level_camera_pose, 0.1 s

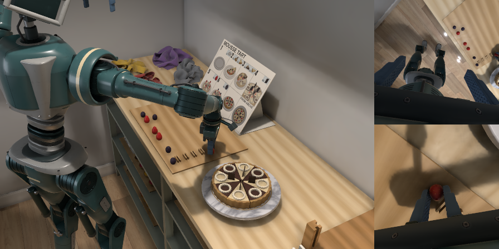R 93 897 1128, 0 100 -2, -24 -1 -97, 25. L -333 408 1381, 0 100 0, 90 0 -43, 110. Base. Camera 928, 0 57 82, 100 0 0
R523724532500600498476499403025 L417602595500600500590500457110 B500500500

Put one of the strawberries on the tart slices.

R524718529500600499476499403025
